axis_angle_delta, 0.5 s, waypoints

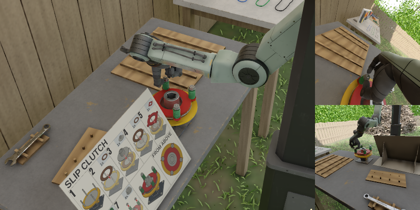R 222 545 140, 0 0 -100, 95 -33 0, 13, tips 22 33 129, 25 77 131, 8 53 80, -13 50 70. Base. Camera -866 82 1149, 66 31 -69, 37 -93 -6

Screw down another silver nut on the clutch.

position: 0.0 -0.3 3.6; rotation: 0.01 0.01 1.00 7.7; gripper: 1.3; thumb: 0.0 0.1 0.0; index: -0.2 0.2 -0.1; middle: 0.0 0.0 0.9; ring: 0.0 -0.1 0.9
base: 0.0 0.0 0.0
